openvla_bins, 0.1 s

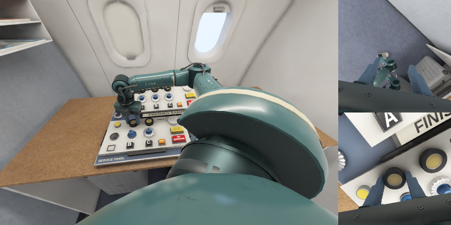R -183 47 573, 0 75 67, 99 10 -11, 45. L -417 431 -63, 0 75 66, -54 -56 63, 60. Base. Head -57 42. Camera 476, 0 -75 -66

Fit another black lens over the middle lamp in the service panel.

128 127 127 128 128 128 81 128 128 128 128 128 128 139 128 128 128 128 128
